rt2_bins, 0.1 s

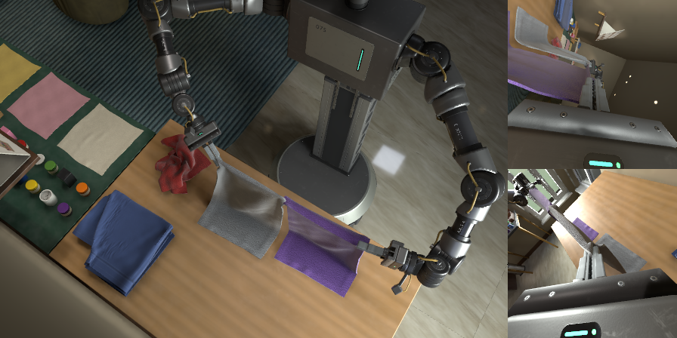R 564 -164 1119, 28 77 -57, 84 -49 -25, 3. L 566 344 1112, 20 -98 2, 12 4 99, 3. Base. Camera 1091 356 2482, -37 -27 -89, -54 84 -3

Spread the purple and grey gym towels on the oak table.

0 121 127 120 127 131 128 255 121 127 120 130 135 128 253 128 128 128
